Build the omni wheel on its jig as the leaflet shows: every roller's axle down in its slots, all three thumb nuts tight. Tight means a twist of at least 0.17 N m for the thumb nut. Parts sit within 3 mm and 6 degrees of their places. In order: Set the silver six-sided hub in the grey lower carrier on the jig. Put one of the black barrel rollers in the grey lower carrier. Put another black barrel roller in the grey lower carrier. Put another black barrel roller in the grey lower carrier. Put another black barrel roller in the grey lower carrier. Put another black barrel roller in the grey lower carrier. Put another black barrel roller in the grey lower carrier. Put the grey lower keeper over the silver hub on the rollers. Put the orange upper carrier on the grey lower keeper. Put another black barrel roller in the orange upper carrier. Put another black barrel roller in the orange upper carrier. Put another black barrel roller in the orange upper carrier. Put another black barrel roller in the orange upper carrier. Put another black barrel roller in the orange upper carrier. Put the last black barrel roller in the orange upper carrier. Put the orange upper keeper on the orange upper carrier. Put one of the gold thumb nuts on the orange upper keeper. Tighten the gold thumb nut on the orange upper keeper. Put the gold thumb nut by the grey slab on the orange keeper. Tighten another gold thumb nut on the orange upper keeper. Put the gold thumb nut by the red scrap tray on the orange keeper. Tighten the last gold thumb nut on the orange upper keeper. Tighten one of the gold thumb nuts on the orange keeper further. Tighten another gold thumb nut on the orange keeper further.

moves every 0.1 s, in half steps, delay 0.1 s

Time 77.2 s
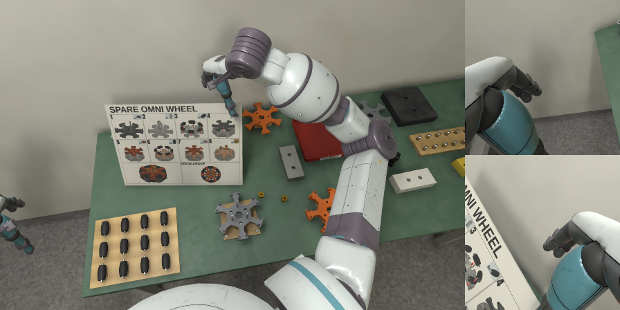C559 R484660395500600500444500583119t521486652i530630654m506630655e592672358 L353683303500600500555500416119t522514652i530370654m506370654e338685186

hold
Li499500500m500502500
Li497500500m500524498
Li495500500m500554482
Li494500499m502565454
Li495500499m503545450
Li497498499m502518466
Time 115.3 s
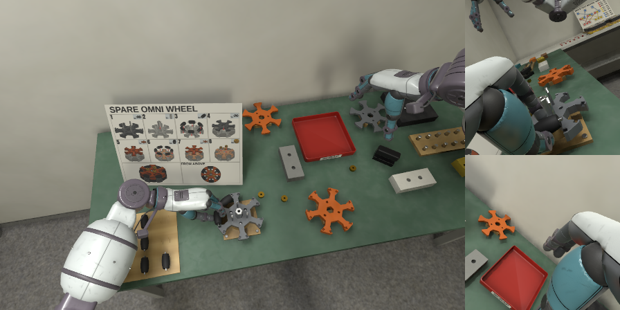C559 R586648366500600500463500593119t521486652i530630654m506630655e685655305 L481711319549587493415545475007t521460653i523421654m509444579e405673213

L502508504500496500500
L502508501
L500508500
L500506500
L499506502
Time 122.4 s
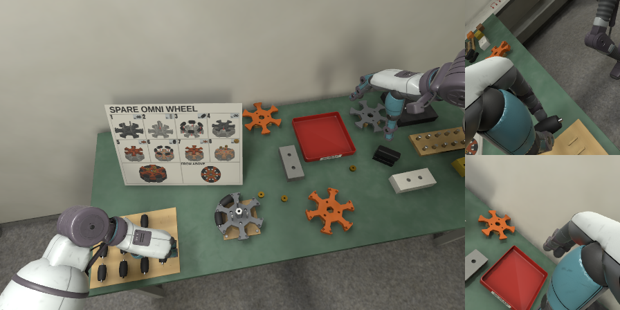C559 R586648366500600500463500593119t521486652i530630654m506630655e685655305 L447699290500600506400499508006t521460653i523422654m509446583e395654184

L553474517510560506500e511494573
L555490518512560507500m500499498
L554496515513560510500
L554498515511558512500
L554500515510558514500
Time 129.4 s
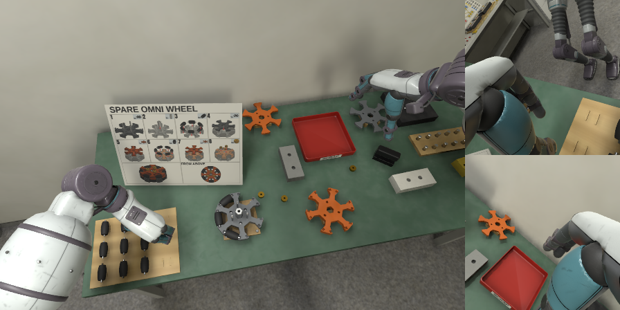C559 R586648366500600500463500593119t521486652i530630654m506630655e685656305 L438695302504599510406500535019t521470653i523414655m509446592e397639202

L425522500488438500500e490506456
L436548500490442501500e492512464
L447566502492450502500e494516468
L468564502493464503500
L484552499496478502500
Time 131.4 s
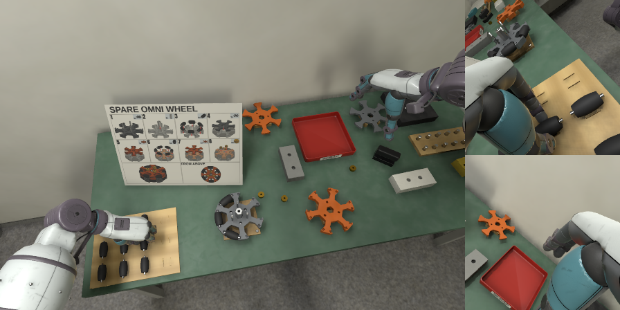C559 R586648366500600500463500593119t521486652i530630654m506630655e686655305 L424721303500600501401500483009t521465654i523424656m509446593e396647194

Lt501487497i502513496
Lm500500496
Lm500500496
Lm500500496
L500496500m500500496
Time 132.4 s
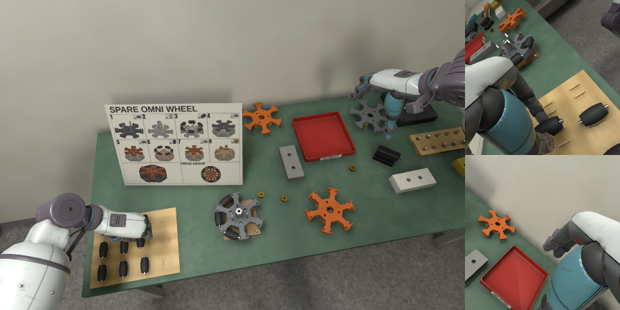C559 R586648366500600500463500593119t521486652i530630654m506630655e686655305 L425709303499600503401499488008t521463653i524425655m509445581e395644193

L578416504510526506500e503472511
L606450504512532507500e505482529
L622478505514538508500e507488537
L629502505513538510500e509498546
L630498507514538511500e515490559
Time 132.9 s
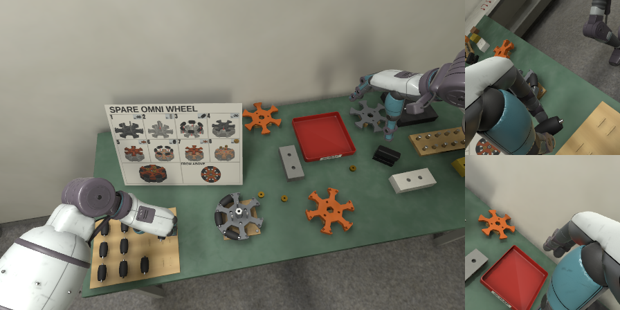C559 R586648366500600500463500593119t521486652i530630654m506630655e685656305 L450694304495599515401492515008t521463653i524425655m509444579e396638197

L630502503513538513500e518492565
L630500503513538513500e523488573
L630502503512536515500e529484582
L629500505512536515500e535482588
L629510505511536516500e545486598
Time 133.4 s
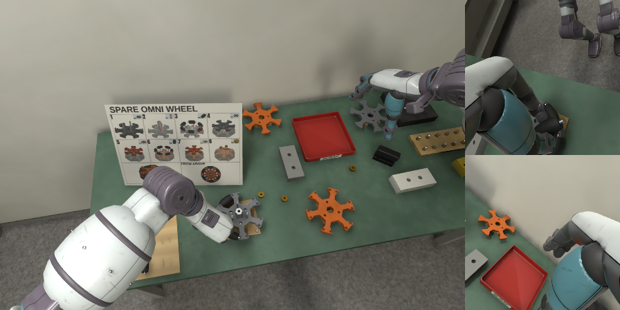C559 R586648366500600500463500593119t521486652i530630654m506630655e685655305 L488694306488594531416474548008t521463653i524425655m509444579e404633220

L622522505511536516500e551492600
L598546504511532516500e545498582
L568568500509524512500e540516565
L536566499505516508500e522522537
L515550498502510504500e510520518
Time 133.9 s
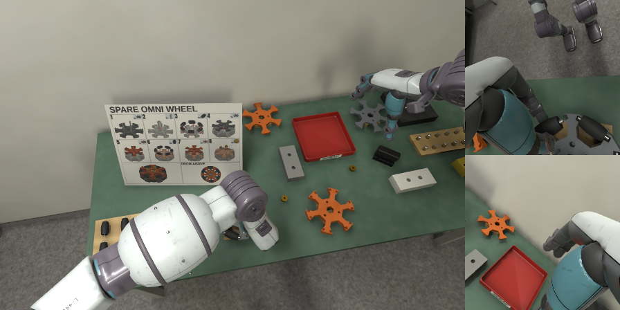C559 R586648366500600500463500593119t521486652i530630654m506630655e686655305 L510705307485590541434460564008t521463653i524425655m509444579e414633239

L504524500
hold
Lt503488497m500500499
hold
hold
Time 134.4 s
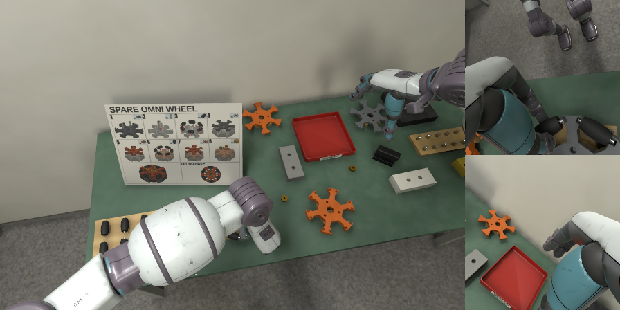C559 R586648366500600500463500593119t521486652i530630654m506630655e686655305 L511710307485589542437459565008t522463653i524425655m509444579e415636241

L501502503501496498500
L502504504502492497500
L502508504
L501508503503498499500
L500508500
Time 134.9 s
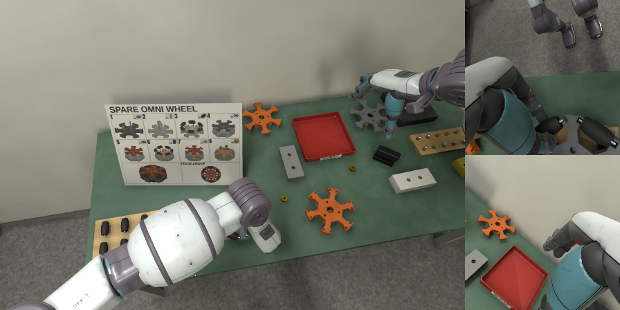C559 R586648366500600500463500593119t521486652i530630654m506630655e686655305 L511711308485589543434459562008t522463653i524425655m509444579e415637241

L498508499
L498508499
L498506499
L498504499
L498504499496500502500
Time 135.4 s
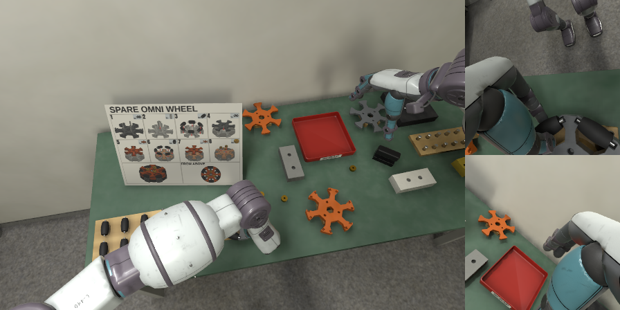C559 R586648366500600500463500593119t521486652i530630654m506630655e686655305 L511713308485589543434459562008t522463653i524425655m509444579e415638240

L502504501492500509500
L505504503488500516500
L507506504485500517500
L507506504486498515500
L503504502491498511500
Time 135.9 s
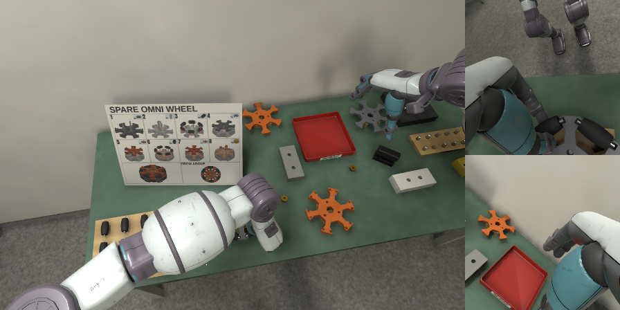C559 R586648366500600500463500593119t521486652i530630654m506630655e685655305 L511714308476591535438458566008t522463653i524425655m509444579e420636247

L502504501
L500506500e504496505
L500508500e498496499
hold
hold
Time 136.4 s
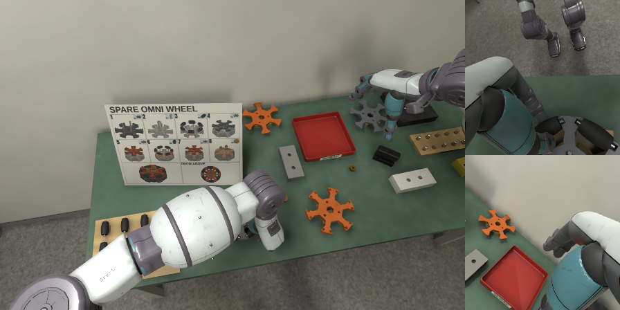C559 R586648366500600500463500593119t521486652i530630654m506630655e685656305 L512715308472591532439458567008t522463653i524425655m509444579e423635251

hold
hold
Lt501491498i501508498
L500498500t500497499i500503499
Lt500501500i500500499
Li500499500
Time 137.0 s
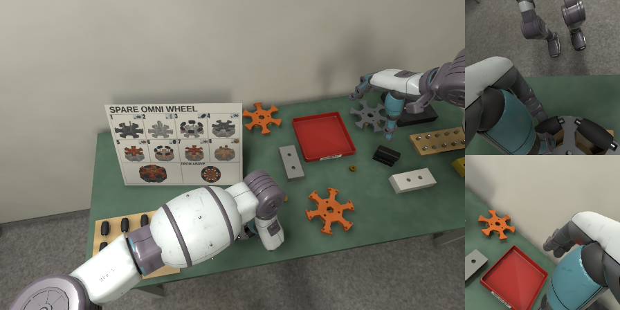C559 R586648366500600500463500593119t521486652i530630654m506630655e686655305 L512715308473591532439458567009t521464653i524424655m509444579e423635251

Lt500501500
Li500499500
Lt501503500i500498500
Lt500504500i499496500
Lt500502500m500500502
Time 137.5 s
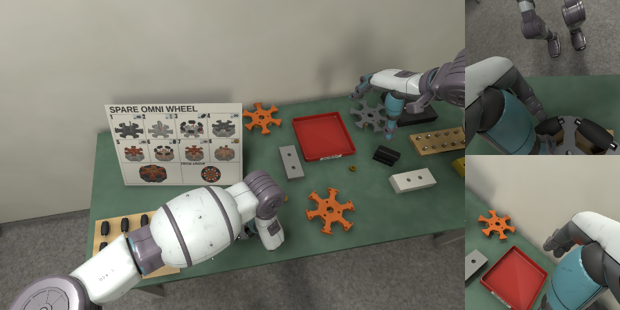C559 R586648366500600500463500593119t521486652i530630654m506630655e686655305 L512715308472591532439458567013t521467653i523422655m509444579e423635251

L501496498t500499500i500497500
L504478493t500498500m500501508
L505452489501498498500t500499500m500501505
L491424492500492493500t500503500i499496500m499501509e483468475
L465410500498484487500t500504500m499500507e467466454
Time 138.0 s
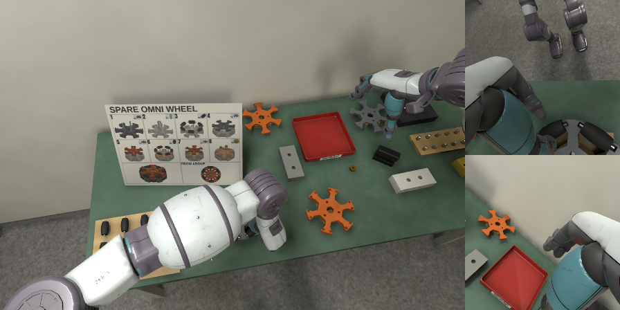C559 R586648366500600500463500593119t521486652i530630654m506630655e686655305 L512708306473591532438458566015t521467653i523418655m509446585e422633250

L423426511498474485500m500500506e450480429
L388454518495468481500e438506410
L370482520494466480500e440520407
L367496521495466481500e446524408
L367500521494464482500e458522420
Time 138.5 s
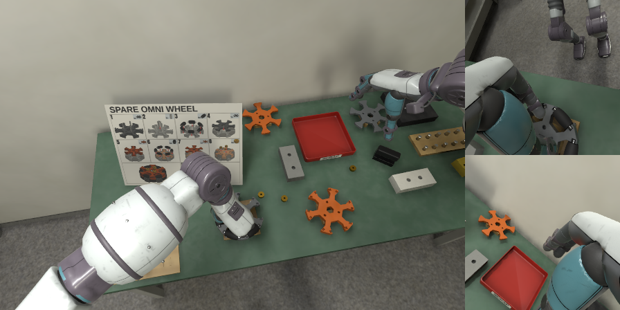C559 R586648366500600500463500593119t521486652i530630654m506630655e686655305 L488695309481595523417472549020t521470653i522414655m509446593e409631231

L368500519493464484500e465520427
L368498519495466485500e474516439
L368502519495466485500e479514447
L368502519492466486500e485514460
L370502520491466488500e491510473
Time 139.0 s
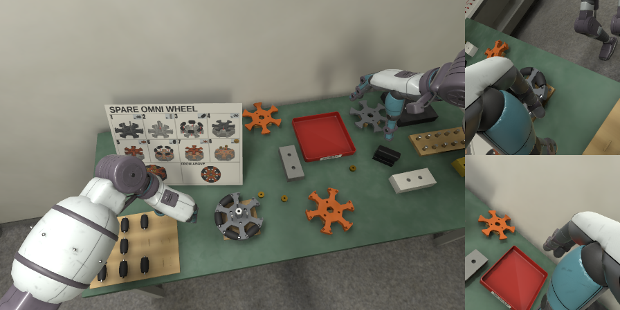C559 R586648366500600500463500593119t521486652i530630654m506630655e685656305 L450695315491599512402490517020t521470653i522414655m509446593e400637211

L371508522490464489500e494512482
L377518520490464489500e497512489
L399548515491468492500e499522497
L429570512494474494500e500528500
L460570508495482497500e501528506
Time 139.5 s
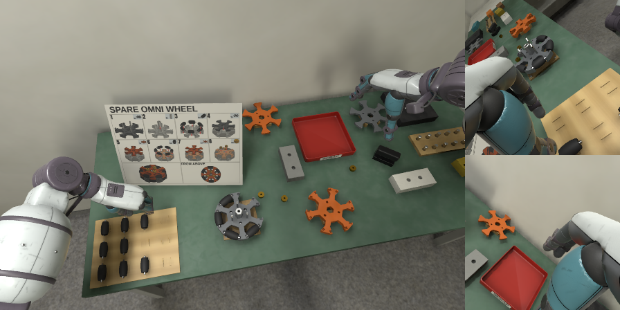C559 R586648366500600500463500593119t521486652i530630654m506630655e686655305 L423702319499600502400500490020t521470653i522414655m509446593e399640209

L483552504497490501500e501520503
L499528502499496502500e501508503
hold
hold
L500500500
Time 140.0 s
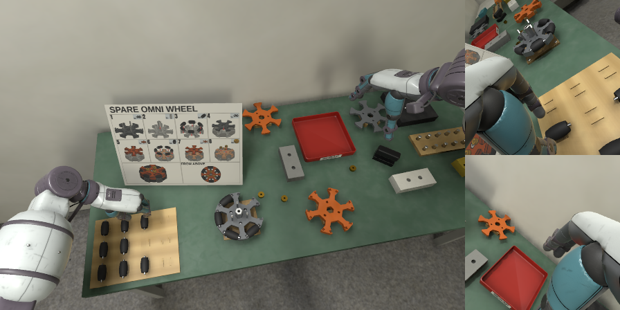C559 R586648366500600500463500593119t521486652i530630654m506630655e685655305 L420711319500600500401500483020t521470653i522414655m509446593e400644210

L500504500
L506524501
L512544500t500497500i501504500
L511552502t500494500i501507500
L503544502t500494500i501507500
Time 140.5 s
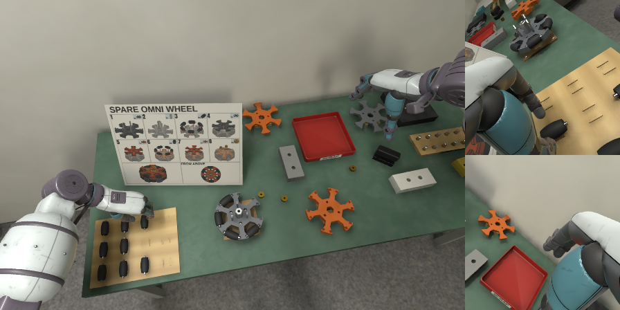C559 R586648366500600500463500593119t521486652i530630654m506630655e686655305 L421718319500600500401500483016t521468653i523418655m509446593e400648210

L502526501t500495500i501507500
Lt500496500i501507500
L500500500502502501500t500496500i500501499
Lt500498499i500505498
Lt500494498i501509497m500500497
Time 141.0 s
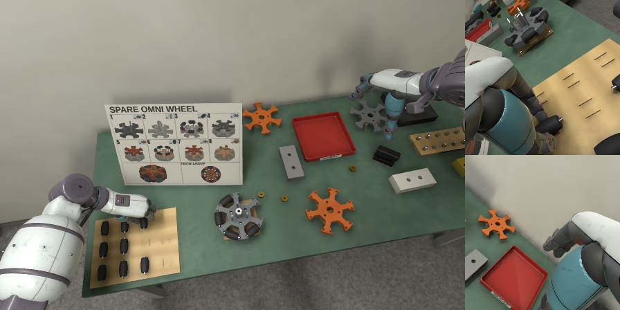C559 R586648366500600500463500593119t521486652i530630654m506630655e686655305 L421722319500600500401500484009t521463654i524422655m509446593e400649211

Lt501489497i502514497m500501496
Lm500500496
Lt501489497m500500496
Li502512496m500500496
Lm500500496
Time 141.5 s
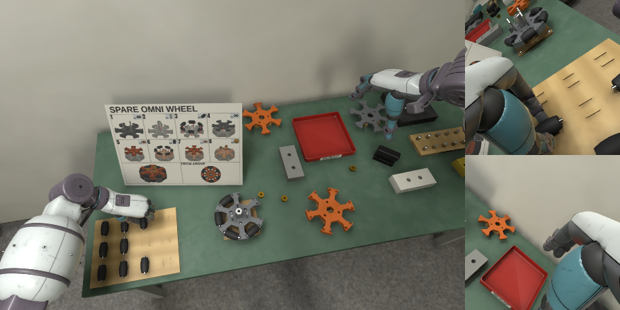C559 R586648366500600500463500593119t521486652i530630654m506630655e686655305 L421722319500600500401500484007t521463653i524425655m509446587e400649211

L500496500m500500496
L503474499e498482499
L506446501499500502500t501488497i502511497m500500496e498470496
L513412501498500503500e498460496
L523392500497500505500e499456502
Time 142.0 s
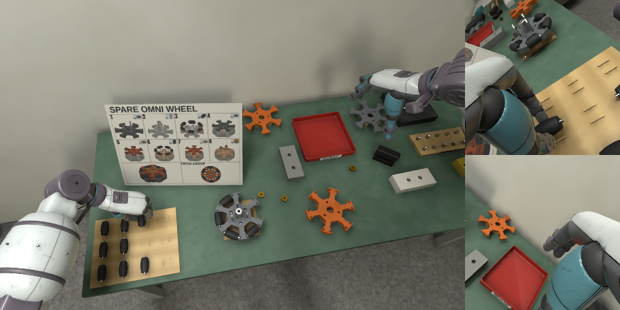C559 R586648366500600500463500593119t521486652i530630654m506630655e685655305 L422714320499600500401499484008t521463653i524425655m509446581e400646210

L556396504495500509500m500498498e503452507
L592422507491500511500e510454522
L620458511489502514500e515468540
L634486512489502514500e521474550
L639502511490500513500e526480561
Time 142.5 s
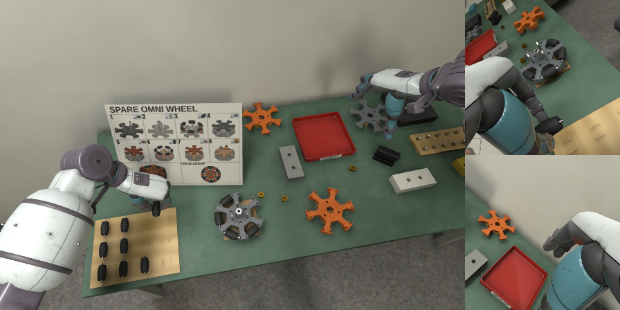C559 R586649366500600500463500593119t521486652i530630654m506630655e685656305 L447695321487599493402486486009t521463653i524425655m509444578e403634217

L638496513492500514500e531472564
L638504508492502514500e537478573
L639500511492502514500e544478577
L641500512492500514500e553478585
L641502512493500512500e561476587
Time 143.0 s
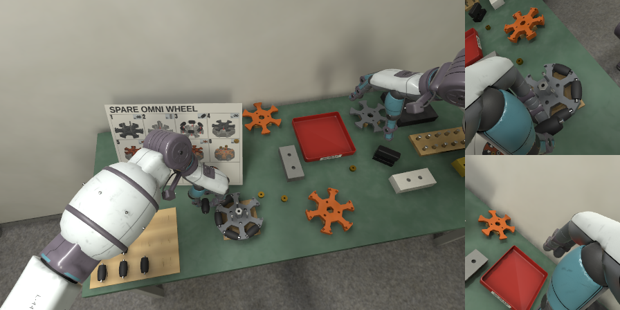C559 R586648366500600500463500593119t521486652i530630654m506630655e686655305 L483694324474595485405472488009t521463653i524425655m509444578e414627238

L637508510490502513500t503488497e571478591
L632512511490502513500e580480592
L611544507493500512500e574500581
L583566507494500510500e562514564
L547570503496500507500
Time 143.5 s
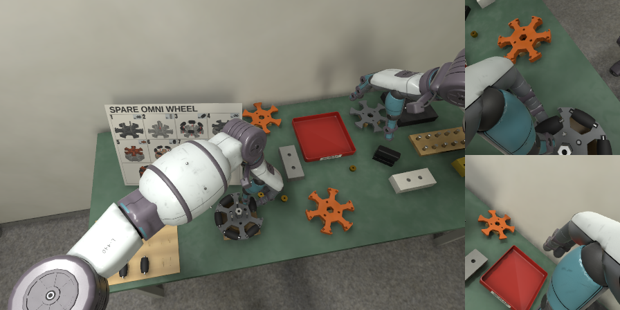C559 R586648366500600500463500593119t521486652i530630654m506630655e685655305 L512700326463590478409460491009t522463653i524425655m509444578e430623257

L522554502
L504528500
hold
hold
hold
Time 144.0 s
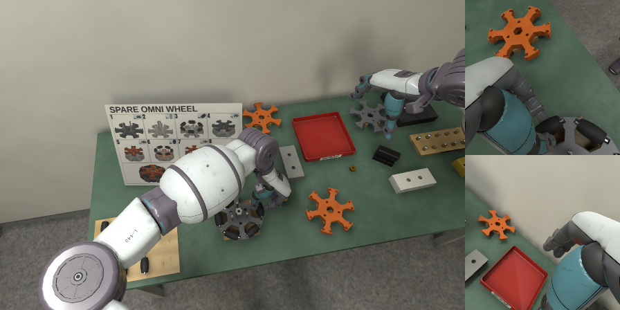C559 R586648366500600500463500593119t521486652i530630654m506630655e685655305 L517709326461589477409459492009t522463653i524425655m509444578e435628263

L500502500
L499506502
L499510502501500503500
L501510503
L502508501
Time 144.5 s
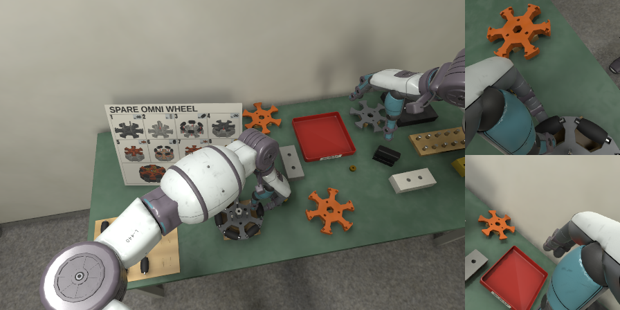C559 R586648366500600500463500593119t521486652i530630654m506630655e686655305 L517711326460589477410458491009t522463653i524425655m509444578e436629263

L500508500
L500510500
L499508502
L499506502
L499504502
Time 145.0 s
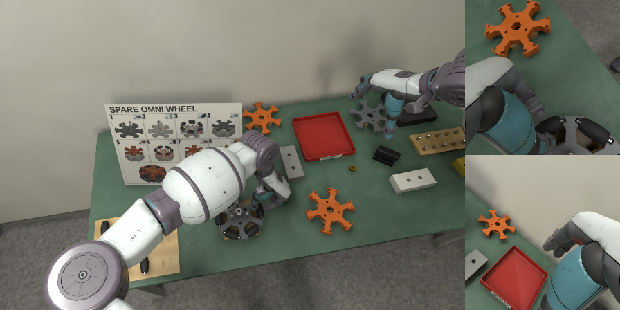C559 R586648366500600500463500593119t521486652i530630654m506630655e686655305 L517713326460589477410458491009t522463653i524425655m509444578e436630263

L499504502
L500504500504500500500
L502504497515502502500e490482489
L501502494521502504500
L501502494521500504500
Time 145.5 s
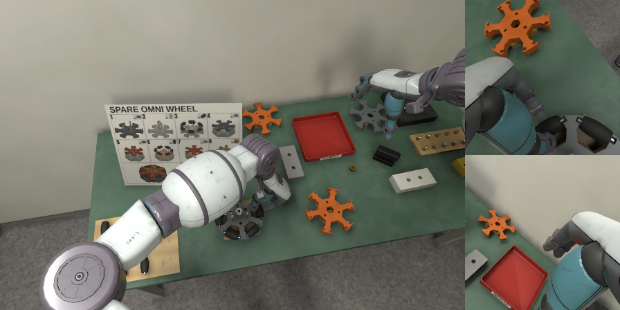C559 R586648366500600500463500593119t521486652i530630654m506630655e685655305 L517714326459590485411457488009t522463653i524425655m509444578e434628262

L500504496518500502500
L499506497
L499506497504500500500
L500508500
L500506500500500500500
